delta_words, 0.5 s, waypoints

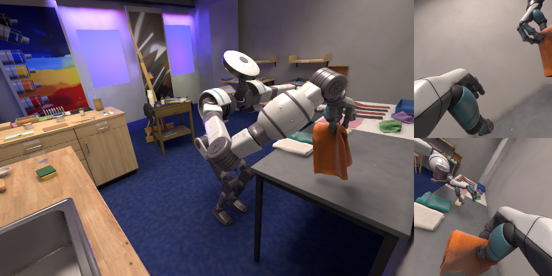R 516 326 735, 14 99 6, 89 -15 44, 5, tips 22 38 154, 31 63 155, 7 63 154. L 739 420 1010, 38 64 -66, -33 76 55, 69, tips 21 -13 153, 30 -103 155, 5 -103 154. Base. Camera 1407, -3 41 91, 100 8 0

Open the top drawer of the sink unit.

R left 67 up 12 away 10 cw 30 tipright 1 close 4t503535487i498479490m500490495 L left 1 open 1t499500499i500501500m500500500 B500500500
